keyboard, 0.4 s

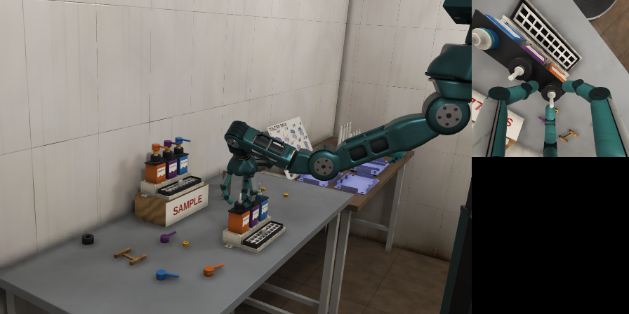R 48 556 1445, 0 100 0, -32 0 -95, 46, tips 0 -32 153, 27 16 153, -27 16 152. Base. Camera 702, 2 28 96, 100 -6 0

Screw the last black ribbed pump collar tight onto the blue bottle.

> d30 r23 s41 q10 z2 thumb 0 -2 0 index 2 1 0 middle -2 1 1
